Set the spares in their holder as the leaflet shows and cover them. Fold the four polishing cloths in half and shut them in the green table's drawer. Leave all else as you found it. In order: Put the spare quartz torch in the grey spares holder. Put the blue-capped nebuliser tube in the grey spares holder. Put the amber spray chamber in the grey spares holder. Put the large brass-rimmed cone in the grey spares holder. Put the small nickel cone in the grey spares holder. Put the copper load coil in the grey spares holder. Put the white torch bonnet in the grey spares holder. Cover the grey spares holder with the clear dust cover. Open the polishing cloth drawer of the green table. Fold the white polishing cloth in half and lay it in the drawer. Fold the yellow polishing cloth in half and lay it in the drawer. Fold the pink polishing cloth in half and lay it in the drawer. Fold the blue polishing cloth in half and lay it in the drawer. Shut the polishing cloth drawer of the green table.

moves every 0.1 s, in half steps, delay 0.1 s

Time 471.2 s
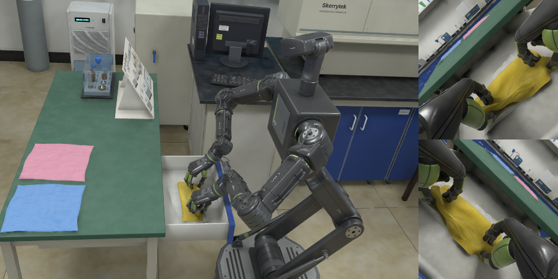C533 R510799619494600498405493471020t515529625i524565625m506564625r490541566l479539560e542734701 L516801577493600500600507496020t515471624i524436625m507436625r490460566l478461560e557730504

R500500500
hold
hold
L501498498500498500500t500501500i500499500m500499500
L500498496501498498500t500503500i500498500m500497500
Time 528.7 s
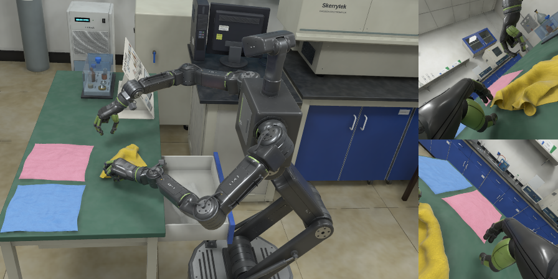C533 R411751640492600498405492470029t515525624i524569625m507569625r490540566l479539560e495706700 L427769584441577526570564469030t515475624i524431626m507431625r490460566l479461559e522737507

L488498505
L488498505
L488498505
L490498501
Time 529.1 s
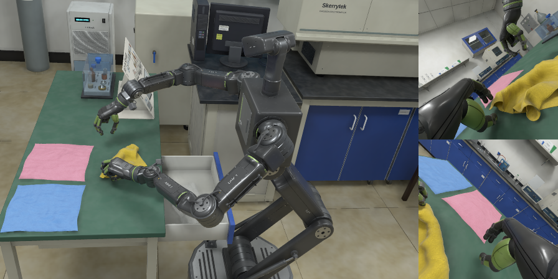C533 R411751640492600498405492469029t515525624i524569625m507569625r490540566l479539560e495706700 L424769586441577526570564469030t515475624i524431626m507431625r490460566l479461559e520736509

L495498501
hold
L500496500
hold
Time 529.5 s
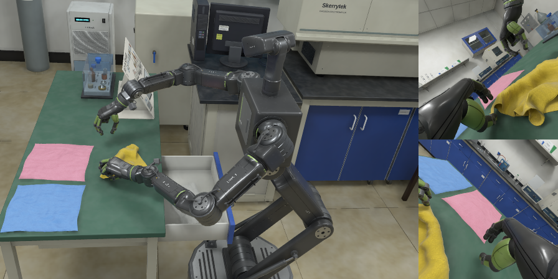C533 R411751640492600498405492469029t515525624i524569625m507569625r490540566l479539560e495706700 L422769586441577526570564469030t515475624i524431626m507431625r490460566l479461559e519736510

hold
L503498499t500495500i500506500m500505500
hold
L503500499t500495500i500507499m500505500
Lt500496500i500507499m500505500
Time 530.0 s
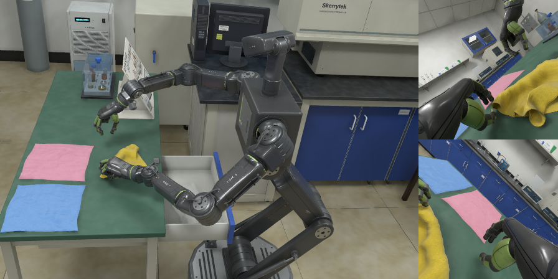C533 R411751640492600498405492469029t515525624i524569625m507569625r490540566l479539560e495706700 L422769586441577526570564469021t515471624i524436626m507435625r490460566l479461559e519736510

Lt500496500i500506500m500505500
Lt500496500m500505500
Lt500496500i500505500m500505500
Lt500496500i500506500m500505500
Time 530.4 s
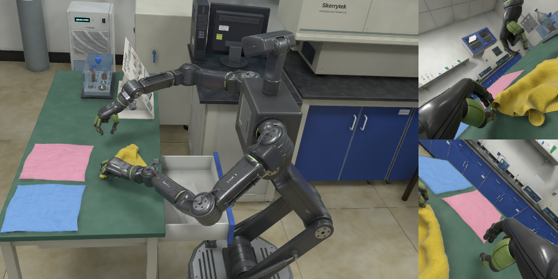C533 R411751640492600498405492470029t515525624i524569625m507569625r490540566l479539560e495706700 L422769586441577526570564469010t515467624i524443626m507441625r490460566l479461559e519737511

Lt500495500i500506500m500505500
Lt500495500i499506500m500505500
Lt500495500i499506499m500505500
Lt500495500m500505500
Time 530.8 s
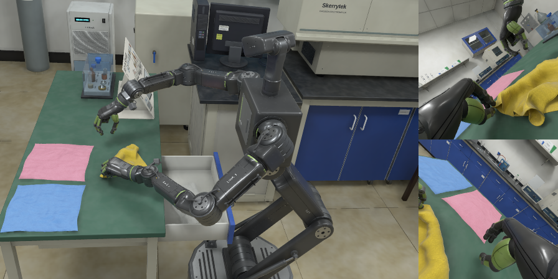C533 R411751640492600498405492469029t515525624i524569625m507569625r490540566l479539560e495706700 L422769586441577526570564469000t515461625i524449626m507447625r490460566l479461559e519737511

Lt500494500m500505500
Lt500493499
Lt500493499i499502499m499502499
Lt502486495i498507497m499507496r500500499l500500499
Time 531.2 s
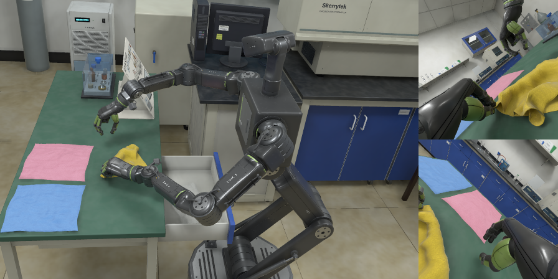C533 R411751640492600498405492469029t515525624i524569625m507569625r490540566l479539560e495706700 L422769586441577526570564469000t514460626i524450626m507450626r490460566l479461559e519737511

Lt503476489i496512495m498512493r500500497l500500497
Lt504469484i495516493m498515491
Lr500500497l501500497
Lt503474487i496513494r500500497
L504500498r500500497l500500498
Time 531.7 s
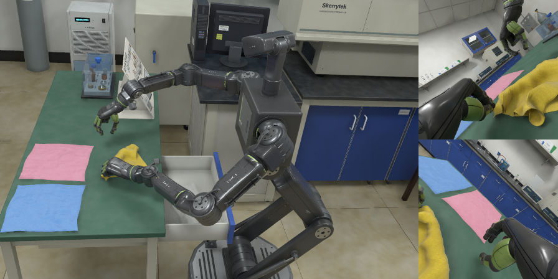C533 R411751640492600498405492469029t515525624i524569625m507569625r490540566l479539560e495706700 L422769586441577526570564469000t514454624i521452625m506451626r490460563l479461556e519737511

Lr500500497l500500498
Lt501503501i499496501m501499500r499499499l500499499
Lt500503501i499495501r499499502l500500502
L503500499r500499504l500500504
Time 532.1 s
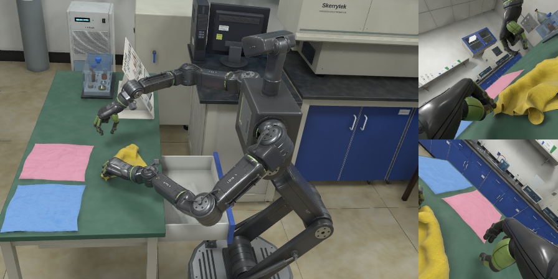C533 R411751640492600498405492469029t515525624i524569625m507569625r490540566l479539560e495706700 L422769586441577526570564469000t515455624i525453625m506450626r490460559l479460554e519737510

Lt501490497i498504499m499505497r500499499l500499499
L501500498t501492497i499504499m499504497l501499498
Lt500498499i499502499m500501498
Lt501500499i500501499m500500499r500499500
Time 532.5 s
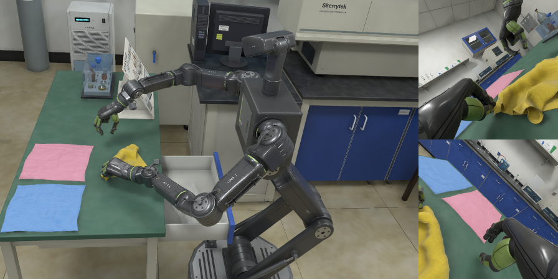C533 R411751640492600498405492469029t515525624i524569625m507569625r490540566l479539560e495706700 L422770586441577526570564469000t515456624i524450626m506449626r490459560l479459554e519737511

L503498499m500501500r500500502l500501502
Lt501497499r500500503
Lt501496499l500501502
Lt501497499r500500501
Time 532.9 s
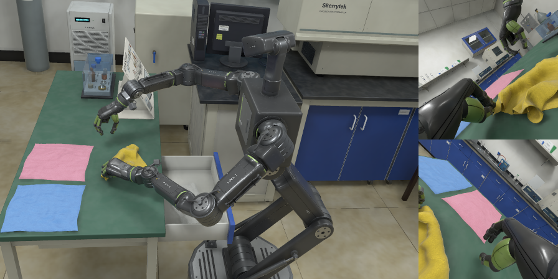C533 R411751640492600498405492469029t515525624i524569625m507569625r490540566l479539560e495706700 L422770586441577526570564469000t514458624i524452625m506449626r490459562l479460556e519737511

Li501498500l500500501
Lr500500501
hold
hold
hold
Lt500498499
Li501497500
Lt500497499m500501499
hold
Lr500500499
Ll501500499
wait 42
Lt500498498
hold
Lt500497498r500500499
L504498498t500497499i502495501
L506496497498500499500t500499500i502495501m500499500r499500500
L509492496498500496500t500505501i502492501m500494501r500500502l500500502
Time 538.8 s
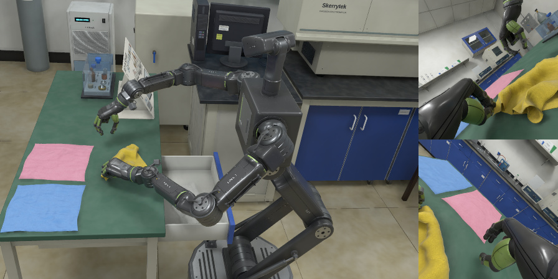C533 R411751640492600498405492469029t515525624i524569625m507569625r490540566l479539560e495706700 L422770586441577526570564469000t514459623i524452625m506450625r490459562l479460556e520737511

L511486493499498495500t499511501i501488501m500489501r500501503e488472484
L515484490496496491500t500508500i501492500m500493500r500501503
L513482489493494484500t500511500i500486500m500489500r500500502l500500502
L507480492493492480500t501504500i499493499m500495500
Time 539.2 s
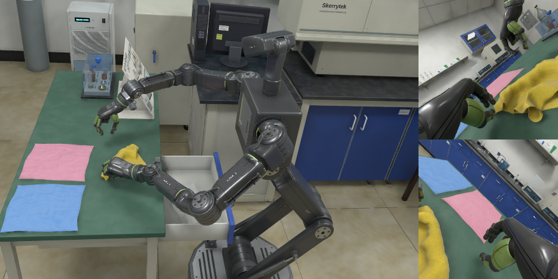C533 R411751640492600498405492469029t515525624i524569625m507569625r490540566l479539560e495706700 L425768585444580523573560469010t514467624i525443626m506441626r490460565l479460558e518732507

L501478494493490477500t501507501i499491500m500492500r500500501
L499480495491488476500
L496482495493488477500t500505500i500494500m500495500
L495484497494488475500t500504500i500496500m500496500
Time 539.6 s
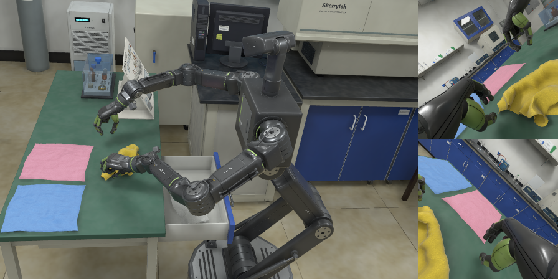C533 R411751640492600498405492470029t515525624i524569625m507569625r490540566l479539560e495706700 L425765583455588516583548471025t515473624i525433626m506433625r490460566l479460559e511720507

L492484498494488475500i499497500m500497500
L489484498494488478500t500503500i499497500m500497500
L491488499495488481500
L491490499494490483500t500503500m500498500
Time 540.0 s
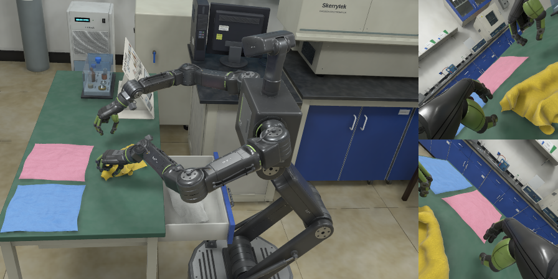C533 R411751640492600498405492469029t515525624i524569625m507569625r490540566l479539560e495706700 L424762582472596507593529479035t515478624i524428626m506428625r490460566l479460559e505712511

L492492498496492486500
L494494499499494490500e487480518
hold
hold
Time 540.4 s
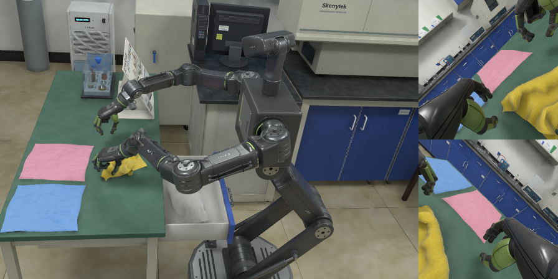C533 R411751640492600498405492470029t515525624i524569625m507569625r490540566l479539560e495706700 L422761582482598503597518484040t514481624i524426626m506426626r490460566l479460559e502707516

hold
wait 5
L502498497
hold
hold
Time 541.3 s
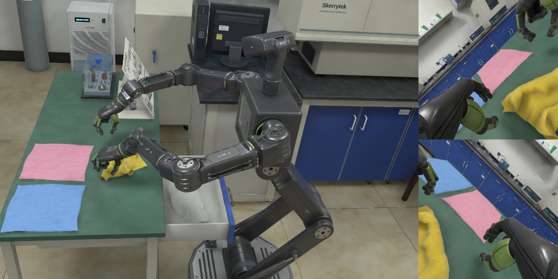C533 R411751640492600498405492470029t515525624i524569625m507569625r490540566l479539560e495706700 L422761582483598503597518484040t514481624i524426626m506426626r490460566l479460559e502707516

hold
L501500503499498497500
L501502505499496495500
L501504510500494493500
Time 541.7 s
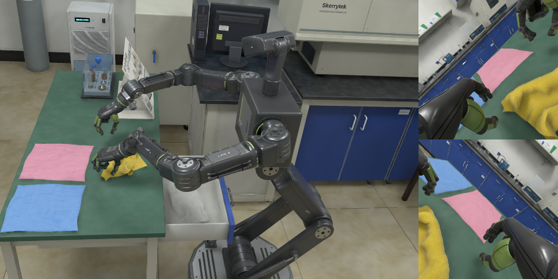C533 R411751640492600498405492470029t515525624i524569625m507569625r490540566l479539560e495706700 L422761582484599502598516485040t514481624i524426626m506426626r490460566l479460559e502707517

L499508513501492491500
L498512515499490490500
L500514516497492489500
L502518513498492487500
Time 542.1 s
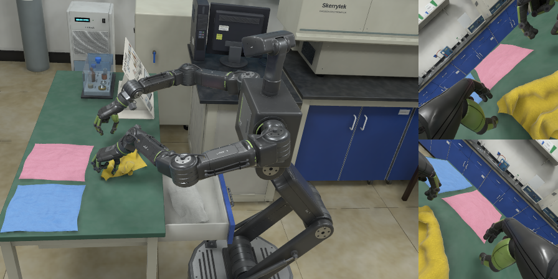C533 R411751640492600498405492470029t515525624i524569625m507569625r490540566l479539560e495706700 L421764585491600501599509491040t514481624i524426626m506426626r490460566l479460559e499707522

L502520508499492490500
L501522505500494493500
L501522503500498496500
L502520501500498496500
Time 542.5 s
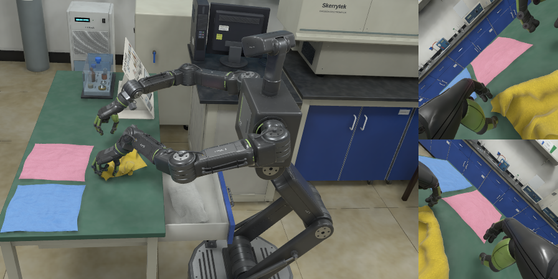C533 R411751640492600498405492470029t515525624i524569625m507569625r490540566l479539560e495706700 L421769587498600500600502496040t514481624i524426626m506426626r490460566l479460559e498709529

L503516499
L501512498
L501508498
hold
